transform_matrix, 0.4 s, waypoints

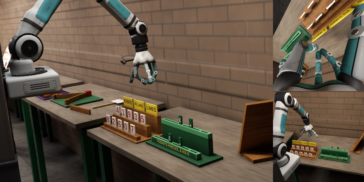R 597 64 253, 7 -11 -99, 99 11 5, 9, tips 0 -14 143, 110 -36 131, 7 10 144, -7 10 144, -110 -36 131. Base. Camera -36 -1619 585, 32 93 -20, 94 -34 -9
matrix: -0.099 0.993 0.065 0.597 0.988 0.106 -0.110 0.064 -0.116 0.054 -0.992 0.253; gripper: 0.009; thumb: 0.000 -0.014 0.143; index: 0.110 -0.036 0.131; middle: 0.007 0.010 0.144; ring: -0.007 0.010 0.144; little: -0.110 -0.036 0.131
base: 0.000 0.000 0.000

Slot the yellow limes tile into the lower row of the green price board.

matrix: -0.192 0.980 0.053 0.603 0.971 0.197 -0.133 0.059 -0.141 0.026 -0.990 0.185; gripper: 0.018; thumb: 0.000 -0.018 0.146; index: 0.113 -0.036 0.130; middle: 0.010 0.014 0.146; ring: -0.010 0.014 0.146; little: -0.113 -0.036 0.130
